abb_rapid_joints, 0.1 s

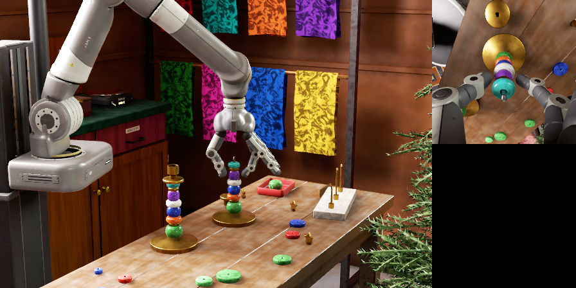R joints -4 20 11 111 -20 58 -8, 536 111 149, 0 0 -100, 98 17 0, 39, tips 0 -33 176, 30 116 164, 0 30 178, -30 118 163. Torso joints 734. Camera 934 -1740 669, -23 95 -23, 97 24 0
MoveAbsJ [-3.7,19.5,11.0,111.5,-20.3,57.8,-8.2], vmax, fine, tool0;
g_MoveTo 39.1;
Set_thumb [0.0,-32.5,175.9];
Set_index [30.3,116.2,164.1];
Set_middle [0.0,29.9,178.0];
Set_ring [-30.3,117.7,163.1];
Set_torso [733.6];

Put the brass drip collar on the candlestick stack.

MoveAbsJ [-3.7,19.1,11.0,111.2,-20.4,58.6,-8.5], vmax, fine, tool0;
g_MoveTo 43.8;
Set_thumb [0.0,-34.3,175.9];
Set_index [30.3,124.2,157.1];
Set_middle [0.0,32.7,178.0];
Set_ring [-30.3,123.4,157.7];
